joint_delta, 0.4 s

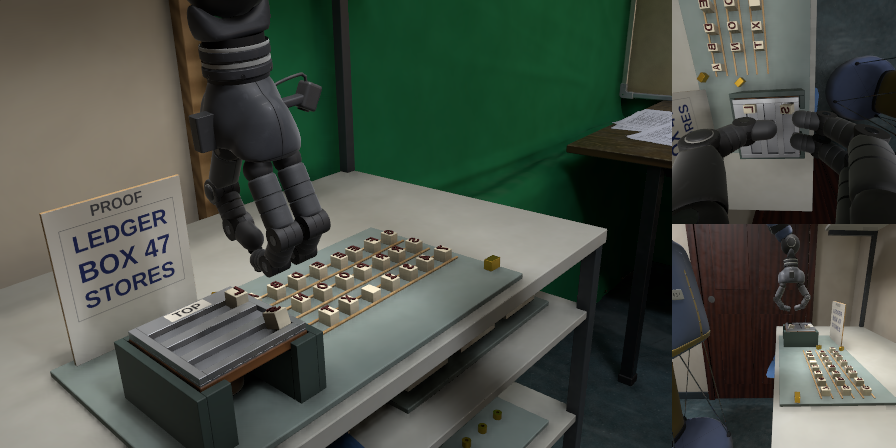R joints 133 14 -115 116 -65 29 8, 625 29 167, 6 -8 -100, -100 -2 -6, 16, tips 0 -20 158, 15 19 160, -15 19 160. Torso joints 555. Base. Camera 125 316 421, 74 -56 -37, -62 -79 -5

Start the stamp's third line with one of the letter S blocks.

R480522502498519501483504t500498500i500502500m500502500 B500500500
